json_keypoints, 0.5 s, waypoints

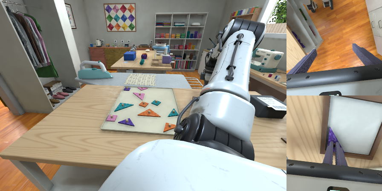R -13 -793 46, 0 0 -100, 0 100 0, 8. L 492 182 363, 0 0 -100, 0 100 0, 128. Base. Head -68 30. Camera 104 -84 418, 32 -80 -50, -93 -37 0
{"right": {"points": [-13.1, -793.3, 166.3, -13.0, -807.2, 46.2, -12.9, -779.1, 46.3]}, "left": {"points": [491.5, 182.6, 482.6, 491.5, 256.5, 362.6, 491.7, 108.5, 362.7]}, "base": [0.0, 0.0, 0.000], "head": [-1.187, 0.523]}

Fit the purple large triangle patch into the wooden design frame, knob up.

{"right": {"points": [-10.9, -793.8, 156.1, -10.9, -807.2, 36.1, -10.8, -780.0, 36.1]}, "left": {"points": [491.6, 182.4, 482.6, 491.5, 256.3, 362.5, 491.8, 108.3, 362.6]}}
